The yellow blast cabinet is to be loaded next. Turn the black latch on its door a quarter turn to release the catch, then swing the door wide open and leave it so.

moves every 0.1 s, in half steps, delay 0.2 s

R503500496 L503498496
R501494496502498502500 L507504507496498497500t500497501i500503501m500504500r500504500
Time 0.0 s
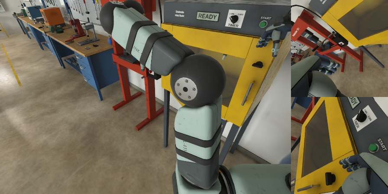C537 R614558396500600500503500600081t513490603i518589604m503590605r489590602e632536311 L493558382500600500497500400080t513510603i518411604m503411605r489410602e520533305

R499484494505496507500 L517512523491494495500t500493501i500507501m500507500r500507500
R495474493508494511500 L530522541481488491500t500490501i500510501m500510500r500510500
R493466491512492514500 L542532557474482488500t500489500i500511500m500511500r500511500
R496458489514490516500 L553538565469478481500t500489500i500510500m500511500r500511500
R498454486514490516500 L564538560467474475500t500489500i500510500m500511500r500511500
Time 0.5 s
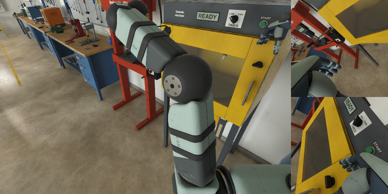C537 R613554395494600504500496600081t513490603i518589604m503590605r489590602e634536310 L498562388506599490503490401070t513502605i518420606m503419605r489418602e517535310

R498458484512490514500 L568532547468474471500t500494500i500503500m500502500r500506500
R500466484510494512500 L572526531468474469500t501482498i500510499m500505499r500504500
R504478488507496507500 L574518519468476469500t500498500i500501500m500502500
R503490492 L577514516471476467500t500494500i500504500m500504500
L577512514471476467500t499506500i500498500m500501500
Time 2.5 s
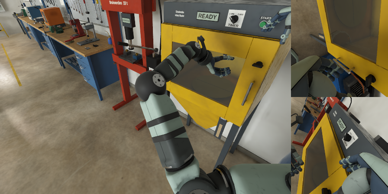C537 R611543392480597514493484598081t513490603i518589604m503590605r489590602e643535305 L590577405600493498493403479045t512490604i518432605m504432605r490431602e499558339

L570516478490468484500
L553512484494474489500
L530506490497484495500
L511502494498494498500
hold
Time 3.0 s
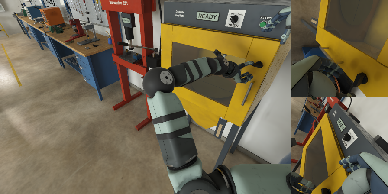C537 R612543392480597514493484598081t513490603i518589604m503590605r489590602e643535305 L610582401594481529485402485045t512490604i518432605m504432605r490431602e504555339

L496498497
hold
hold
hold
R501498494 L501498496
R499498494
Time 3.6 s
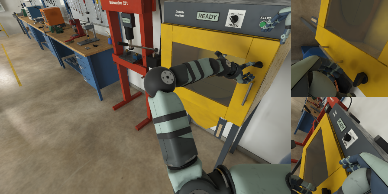C537 R612543392480597514493484598081t513490603i518589604m503590605r489590602e643535305 L610582401593480531484402485045t512490604i518432605m504432605r490431602e506555339

L499498496
L499498496
hold
L502498500t500497500i500502500m500502500r500502500
L511500510t500494500i500505500m500504500r500505500
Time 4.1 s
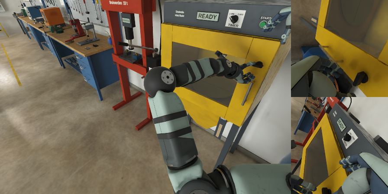C537 R612543392480597514493484598081t513490603i518589604m503590605r489590602e644535305 L610582400593480531484402485045t512490604i518432605m504432605r490431602e505555339

L521500519t500495500i500505500m500504500r500505500
L531500525502500500500t500496500i500505500m500504500r500505500
L532500527t500496500i500505500m500504500r500505500
L529500525i500505500m500504500r500505500
L523498522t500497500i500505500m500504500r500505500
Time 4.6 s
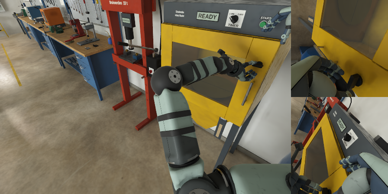C537 R612543392480597514493484598081t513490603i518589604m503590605r489590602e644535305 L615582405593480530485402485035t513484604i518438605m504436605r490437602e510556342

L513498510t500497500i500505500m500504500r500505500
Lt500496500i500505500m500504500r500505500
Li500505500m500504500r500505500
Lt500496500i500505500m500504500r500505500
Lt500496500i500505500m500504500r500505500
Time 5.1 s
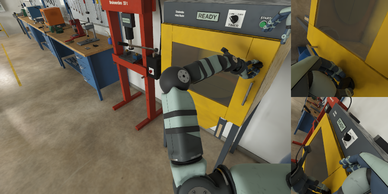C537 R612543392480597514493484598081t513490603i518589604m503590605r489590602e644535305 L620582409593480530485402485023t513479604i518445605m504442605r490444602e517558344

L498498498t500496500i500505500m500504500r500505500
Lt500496500i500505500m500504500r500505500
Lt500496500i500500499m500504500r500505500
Lt500496500i500499499m500504500r500505500
Lt500496500m500504500r500505500
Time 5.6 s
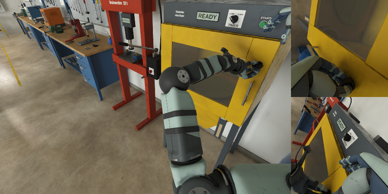C537 R612543392480597514493484598081t513490603i518589604m503590605r489590602e644535305 L619582409593481531485402485012t513474604i518451606m504448605r490452602e517558344

L501498496498502498500t500495500m500504500r500501500
L501500496491500491500t500501500i500499500m500502500
L501500496484500483500t501486495i500506498m500503498r500501499
L501502496473500476500t503473487i499514495m500507496r501504498
L503504496466500469500t505465481i499518492m500509495r501507497
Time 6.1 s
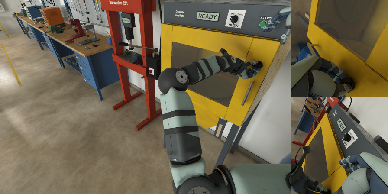C537 R612543392480597514493484598081t513490603i518589604m503590605r489590602e644535305 L619582409592478531480403489009t513472605i518449605m504452606r489453603e516559345

L503506494463500464500t505466481i499514493r501509496
L503506492461500464500i500512494m501510495
L505506493461500464500t507465481
L505506491461500462500
L505506493461500462500i498512495
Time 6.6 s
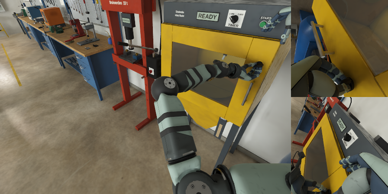C537 R611543392480597514493484598081t513490603i518589604m503590605r489590602e644535305 L619583409583463541452414519005t511471604i518454603m503452605r489452603e510570352

L505506493461500464500
L505506491461500464500
L507506491459500463500
L507504491461500464500
L508504489461500462500
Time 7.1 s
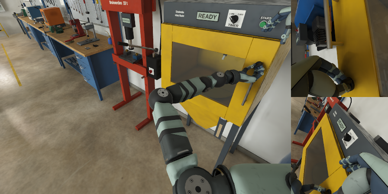C537 R611543392480597514493484598081t513490603i518589604m503590605r489590602e644535305 L620584408568454557427448545005t512471605i517454604m504453604r489452603e507586357

L510504489459500461500
L510502489461500464500
L508502489463500466500
L510502489465500466500
L508502489472500473500
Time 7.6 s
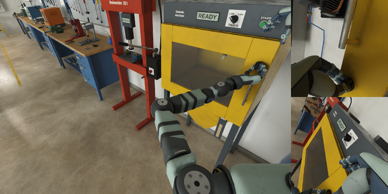C537 R611543392480597514493484598081t513490603i518589604m503590605r489590602e644535305 L621584408552457574417494555005t512471605i517454604m504452605r489452603e509601360

L507502491479502481500e514548500
hold
L501502492
L493502483500502500500t508465480m500509496
L480502473500506500500
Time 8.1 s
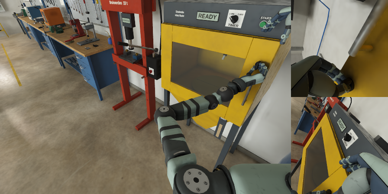C537 R611543392480597514493484598081t513490603i518589604m503590605r489590602e643535305 L621584407545463581419520555005t511471605i517454604m504452605r489452603e512612361

L464502460500510500500
L449502450500512500500
L438502444500514500500
L437502448498514500500
L444502455498514500500
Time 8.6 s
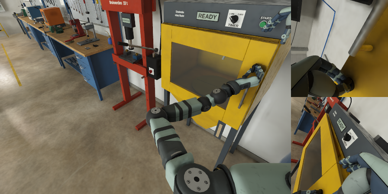C537 R611543392480597514493484598081t513490603i518589604m503590605r489590602e644535305 L612584400551463577423520560005t512471604i517454604m504452605r489452603e503611359

L453502462500512500500
L464502470500510500500e459510478
L473502476498508500500e469518481
L486502484e485514490
hold
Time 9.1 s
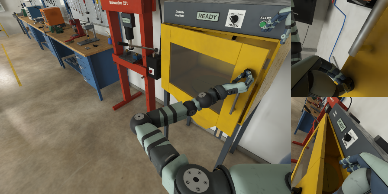C537 R611543392480597514493484598081t513490603i518589604m503590605r489590602e643535305 L598584391559462571430520568005t512471604i517454604m504452605r489452603e487612352

L505504495500500502500
hold
hold
L503506494t506474488i500508496m500507497r501507497
L503508494t502492498i500502499m500502499r500502499
L505510495t500501500i500499500m500499500r500499500
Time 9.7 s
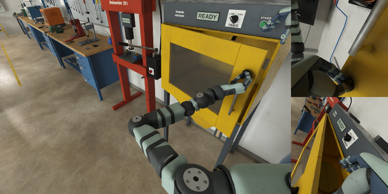C537 R611543392480597514493484598081t513490603i518589604m503590605r489590602e644535305 L597584390560463571430519569005t512471604i517454604m504452605r489452603e484613350

L505510495
L505512497t501500499i500499500m500499500r500499500
L503508496500498500500i500499500m500498500r500498500
L499506492504494499500t502501499i500496500m500496500r500496500
L496508485507490495500t502506500i500492501m500493500r500492500
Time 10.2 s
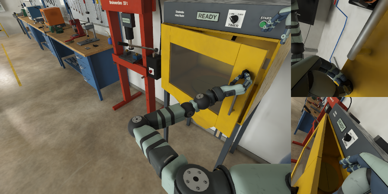C537 R611543392480597514493484598081t513490603i518589604m503590605r489590602e643535305 L597586390560463571430520569009t510475605i517453604m504451605r489451603e484614350

L489520476509482493500t502509500i500488501m500490500r501492499
L486534470511474494500t502511499i501486501m500489500r501492499
L485556463507470495500t501510500i501486501m500488501r501490500
L488576460502468498500t500509500i501487500m500488500r500489500
L498584461500468498500t499509500i500488500m500488500r500487500
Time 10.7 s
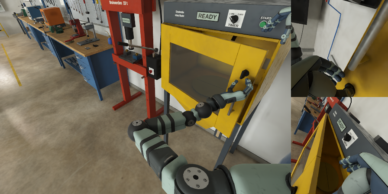C537 R611543392480597514493484598081t513490603i518589604m503590605r489590602e643535305 L595591386549457576422519560029t513483604i517441605m504441605r489442602e484620348

L507588465498466498500t500510500i500488500m500488500r500487500
L517592468496466499500t500511500i500488500m500489500r500487500e559610471
L522590473496466501500t500512500i500489500m500489500r500488500e569608462
L525590482493464503500t500512500m500489500r500491500
L530588488491464505500t500509499i500494499m500491500r500491500
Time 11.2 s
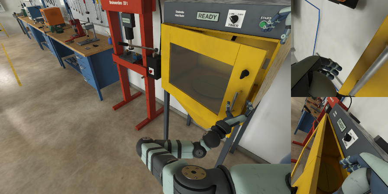C537 R611543392480597514493484598081t513490603i518589604m503590605r489590602e643535305 L594614377523458588408521534063t513498604i518421606m504423605r489423603e492644343

L540580500491464505500
L547576513491466505500
L546564527491470503500
L541552537490476502500
L527538536492482501500
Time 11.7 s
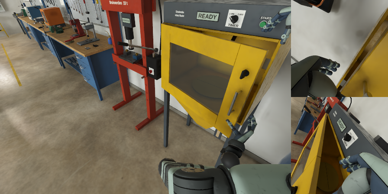C537 R612543392480597514493484598081t513490603i518589604m503590605r489590602e643535305 L603638376494465594402518501080t513510603i518412605m504411605r489411603e516665331

L514526530494486499500
L504514517496492499500
hold
hold
L498498498500500500500
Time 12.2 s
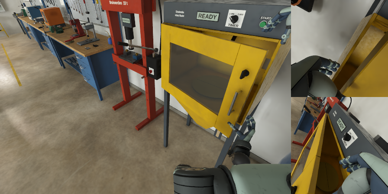C537 R612543392480597514493484598081t513490603i518589604m503590605r489590602e643535305 L609648385479471593403517483080t513510603i518411604m504411605r489410603e531668327

L498498498
L498498500
L491504509498494498500
L479510519497490495500
L472514522497488493500
L465516519499486492500
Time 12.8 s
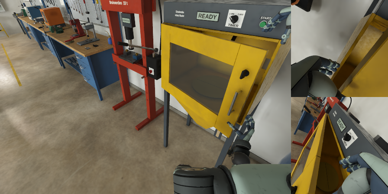C537 R612543392480597514493484598081t513490603i518589604m503590605r489590602e643535305 L608648386477472593403518481080t513510603i518411604m504411605r489410603e531668327

L457514504502488490500e492516472
L450512486503490490500e478524458
L442508469505494491500e463528450
L433506459507498491500e446528443
L420504455511502494500e423518448
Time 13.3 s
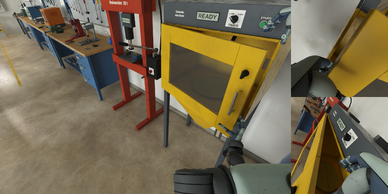C537 R612543392480597514493484598081t513490603i518589604m503590605r489590602e643535305 L598652389465474590408525471080t513510603i518410604m504411605r489410603e529671321

L404504453511504496500e401504461
L390504455510510498500e377486473
L383504458510514502500
L380500461505512505500
L380498462499510508500
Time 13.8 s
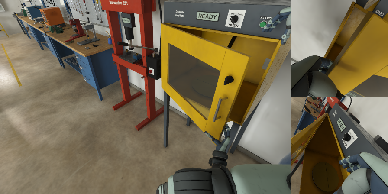C537 R612543392480597514493484598081t513490603i518589604m503590605r489590602e643535305 L575654377467469589408532477080t513510603i518411604m504411605r489410603e505674309

L380498463494506511500
L380496467492504513500e385406460
L379496473492502515500e395390460
L378494479489502519500e410376464
L377492485489500521500
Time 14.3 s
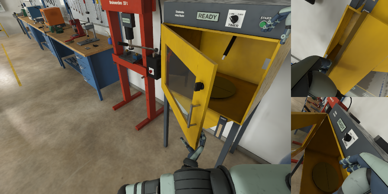C537 R611543392480597514493484598081t513490603i518589604m503590605r489590602e643535305 L542654368477469592404524484080t513510603i518411604m504411605r489410603e470654301

L376492491488498523500
L377490495486494522500
L379488500486492522500
L380488502486488522500
L380490506486484522500
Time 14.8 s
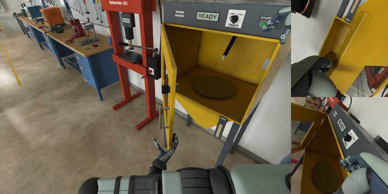C537 R611543392480597514493484598081t513490603i518589604m503590605r489590602e643535305 L509652364482476595402504482080t513510603i518411604m504411605r489410603e451619292

L381490512489480521500
L382492516493478519500
L384494521495474517500e503470494
L387494527498472516500e502484500
L388494533500472516500e501494504
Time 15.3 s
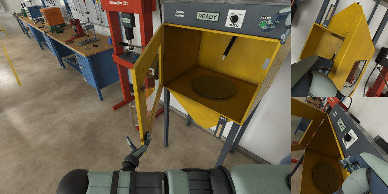C537 R611543392480597514493484598081t513490603i518589604m503590605r489590602e643535305 L475650367472482594407482469080t513510603i518411604m504411605r489410603e450596287

L389496538500470514500
L392496544502468514500
L395496551504468515500
L400496556504470515500
L406496558502472514500
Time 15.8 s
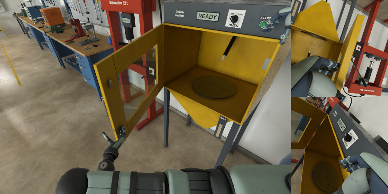C537 R611543392480597514493484598081t513490603i518589604m503590605r489590602e643536306 L443649377451477584422470445080t513510603i518411604m504411605r489410603e450597288

L414496562500474512500
L424496561498476510500
L434498561499478508500
L440498560499480506500
L449496557499482504500
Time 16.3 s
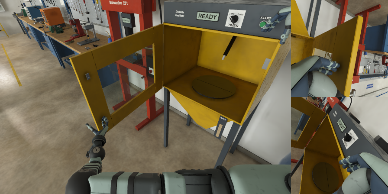C537 R611543392480597514493484598081t513490603i518589604m503590605r489590602e643536305 L416648393434468569443462427080t513510603i518411604m504411605r489410603e450608293

L455496554497484504500
L462498549498486502500
L469498544498486502500
L474496540498486500500
L476494535498488500500
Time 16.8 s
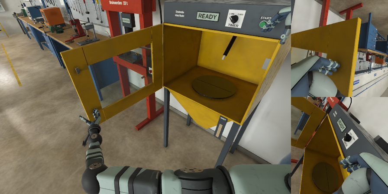C537 R611543392480597514493484598081t513490603i518589604m503590605r489590602e643536305 L401647408425466557457459419080t513510603i518411604m504411605r489410603e453620304

L484496528498490500500
L488496523498492500500
L494496511
L500496502500498500500
hold
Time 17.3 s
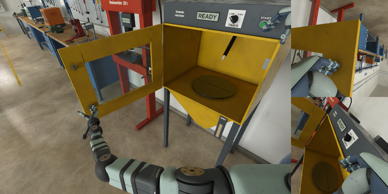C537 R611543392480597514493484598081t513490603i518589604m503590605r489590602e643536305 L395647418420467550466458416080t513510603i518411604m504411605r489410603e458626316

hold
L503498496
L503498496
hold
hold
L503496494
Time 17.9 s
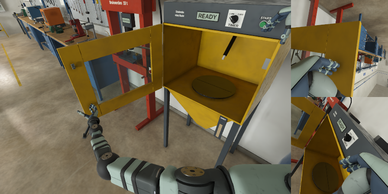C537 R611543392480597514493484598081t513490603i518589604m503590605r489590602e643536305 L394647418419467549466458416080t513510603i518411604m504411605r489410603e459626317

hold
hold
hold
L512498486
L521498471
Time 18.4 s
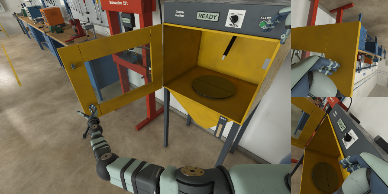C537 R611543392480597514493484598081t513490603i518589604m503590605r489590602e643536305 L394647418419467549466458416080t513510603i518411604m504411605r489410603e459626316

L525496453
L531496442
L534496438
L533496440
L530498452
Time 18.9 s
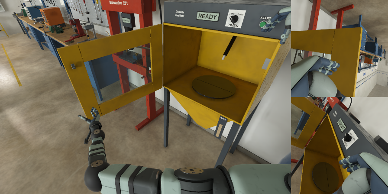C537 R611543392480597514493484598081t513490603i518589604m503590605r489590602e643536305 L400647408419467549466458416080t513510603i518411604m504411605r489410603e453620306

L522498465
L511498479
hold
hold
hold
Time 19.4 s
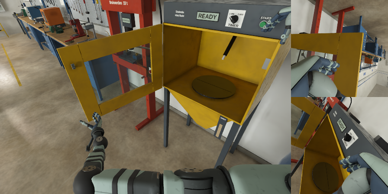C537 R611543392480597514493484598081t513490603i518589604m503590605r489590602e643536305 L406647398419467549466458416080t513510603i518411604m504411605r489410603e451613297

L502496498
hold
L502494498
L502494500
hold
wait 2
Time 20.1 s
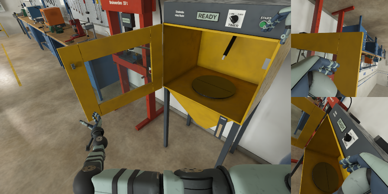C537 R611543392480597514493484598081t513490603i518589604m503590605r489590602e643536305 L405647399419467549466458416080t513510603i518411604m504411605r489410603e451613297

hold
hold
hold
hold
hold
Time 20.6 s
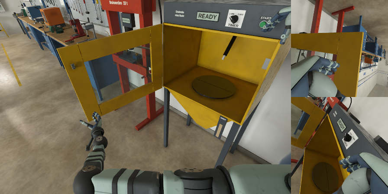C537 R611543392480597514493484598081t513490603i518589604m503590605r489590602e643536305 L405647399419467549466458416080t513510603i518411604m504411605r489410603e451613297

hold
hold
hold
hold
hold
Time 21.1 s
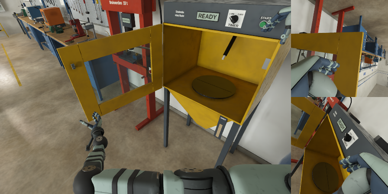C537 R611543392480597514493484598081t513490603i518589604m503590605r489590602e643536305 L405647399419467549466458416080t513510603i518411604m504411605r489410603e451613297

done
